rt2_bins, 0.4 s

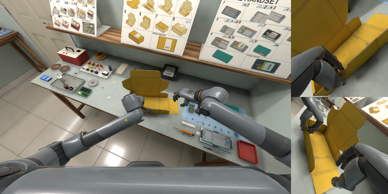R 482 -204 915, 11 9 -99, 75 65 15, 31, tips 16 23 124, 26 71 125, 6 70 124, -15 71 121. L 471 34 852, -9 2 -100, -98 20 9, 11, tips 17 -31 124, 25 -59 125, 6 -59 125, -14 -58 121. Base. Head 0 54. Camera 123 0 1470, 58 0 -81, 0 -100 0

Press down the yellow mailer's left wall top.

0 128 128 128 128 128 128 172 128 128 128 128 128 128 128 128 128 128 128 128 128 128 128 128 128 128 255 127 124 128 128 132 128 128 132 127 128 132 127 128 128 128 128 128
